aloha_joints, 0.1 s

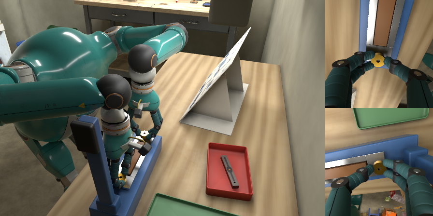R joints 137 81 -93 98 110 -91 127, 529 -270 91, 0 0 -100, 14 -99 0, 16, tips 0 -17 145, 12 15 146, -12 16 146. L joints 136 27 -75 78 -75 95 -76, 477 -100 90, 0 0 -100, -93 -37 0, 16, tips 0 17 145, 12 -15 146, -12 -16 146. Torso joints 324. Base. Camera 850 -608 588, -44 71 -55, 85 53 2
[2.379, 0.474, -1.313, 1.364, -1.311, 1.665, -1.332, 0.12, 0.000, 0.017, 0.145, 0.012, -0.015, 0.146, -0.012, -0.016, 0.146, 2.390, 1.418, -1.615, 1.715, 1.921, -1.588, 2.214, 0.12, 0.000, -0.017, 0.145, 0.012, 0.015, 0.146, -0.012, 0.016, 0.146, 0.324, 0.000, 0.000, 0.000]

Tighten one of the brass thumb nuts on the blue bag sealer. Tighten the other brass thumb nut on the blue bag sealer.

[2.358, 0.471, -1.277, 1.364, -1.337, 1.697, -1.786, 0.02, 0.000, 0.016, 0.144, 0.012, -0.015, 0.145, -0.012, -0.015, 0.145, 2.423, 1.419, -1.653, 1.714, 1.930, -1.578, 2.666, 0.02, 0.000, -0.016, 0.145, 0.012, 0.015, 0.145, -0.012, 0.015, 0.146, 0.324, 0.000, 0.000, 0.000]
